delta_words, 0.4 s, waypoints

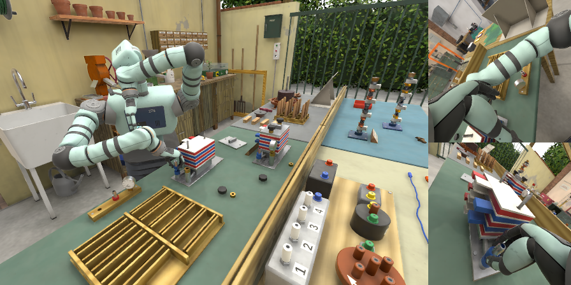R -184 472 744, -2 98 19, 99 -2 17, 15, tips 17 27 104, 21 56 106, 4 52 105. L -346 296 785, -3 99 14, -32 -14 93, 81, tips 13 10 103, 18 -89 104, 3 -90 105. Base. Camera 537, -1 44 90, 100 3 0

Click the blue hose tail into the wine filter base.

R up 5 near 1 tipaway 0 close 14t501521492i498486496m501490495 L left 1 up 1 tipaway 0 B500500499
